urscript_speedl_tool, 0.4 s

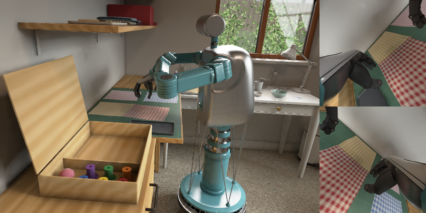R -37 397 1531, 0 100 1, -98 0 19, 35, tips 15 23 124, 21 73 125, 4 74 125. L -76 396 1335, 0 100 0, 98 0 -19, 43, tips 15 -17 125, 24 -76 126, 6 -76 126. Base. Camera 532, 1 32 95, 100 -4 0

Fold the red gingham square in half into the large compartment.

speedl(in_tool([-0.012, -0.001, 0.127, 0.00, 0.00, 0.00]), a=5) # right
rq_move(159) # right
set_thumb([0.000, 0.002, -0.001]) # right
set_index([0.000, -0.005, 0.001]) # right
set_middle([0.000, -0.004, -0.001]) # right
speedl(in_tool([0.013, 0.000, 0.129, 0.00, 0.00, 0.00]), a=5) # left
rq_move(160) # left
set_thumb([0.000, -0.023, -0.002]) # left
set_index([0.000, 0.021, -0.002]) # left
set_middle([0.000, 0.020, 0.000]) # left
set_base([0.000, 0.000, 0.000])
